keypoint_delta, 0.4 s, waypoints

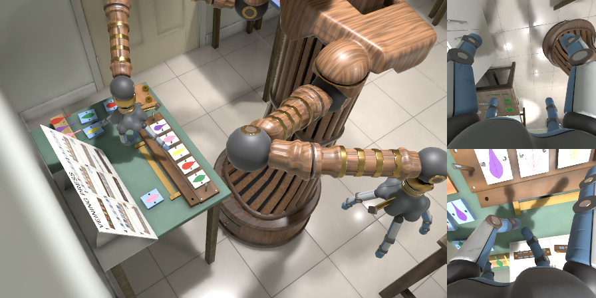R -277 1301 916, 0 100 0, -36 0 -93, 8, tips 0 -15 177, 141 0 162, 0 13 176, -143 0 160. L 514 1038 484, 0 100 0, -95 0 32, 195, tips 0 110 179, 110 0 179, 0 -110 179, -110 0 179. Camera 1383, 5 83 56, 100 -6 0

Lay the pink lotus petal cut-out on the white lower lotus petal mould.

R391503539487499497512499502t500499501i504500496m500504503r498500498 L500500500
